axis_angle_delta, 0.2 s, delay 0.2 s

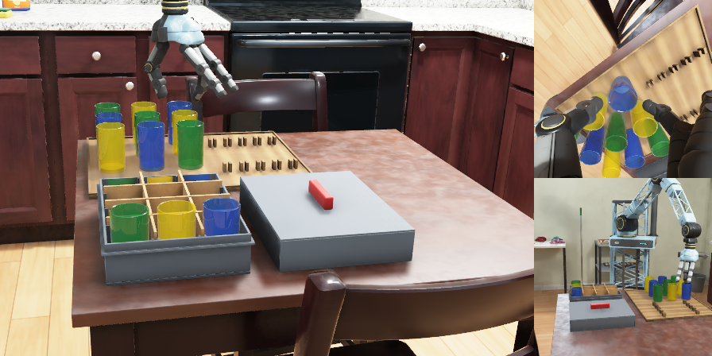R 614 461 893, 4 -1 -100, 97 -25 4, 67, tips 0 -46 175, 30 124 157, 0 44 178, -30 125 157. Camera 1055 -1082 1247, -14 93 -33, 99 16 3

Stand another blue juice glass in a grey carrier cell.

position: 0.1 -0.1 -2.1; gripper: 5.7; thumb: 0.0 0.5 0.0; index: 0.0 -0.1 0.1; middle: 0.0 -0.5 0.0; ring: 0.0 0.0 0.0
